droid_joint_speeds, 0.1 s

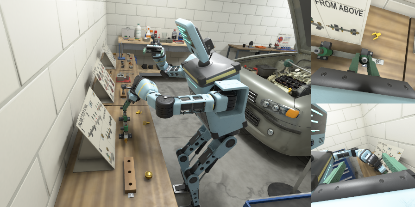R joints 63 61 7 125 -52 62 -17, 382 -231 436, 28 96 -9, 96 -28 -1, 110. L joints 107 5 -85 84 -125 87 77, 578 -48 113, 48 -2 -88, -2 -100 1, 23. Torso joints 430. Base. Camera 631 1082 729, -20 -87 -45, -98 18 8

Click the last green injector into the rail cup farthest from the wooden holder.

[0.00, 0.00, 0.00, 0.00, 0.00, 0.00, 0.00, 0.00, -0.03, 0.00, -0.02, -0.01, -0.03, -0.03, 0.01, 1.00, 0.000, 0.000, 0.000, 0.00]
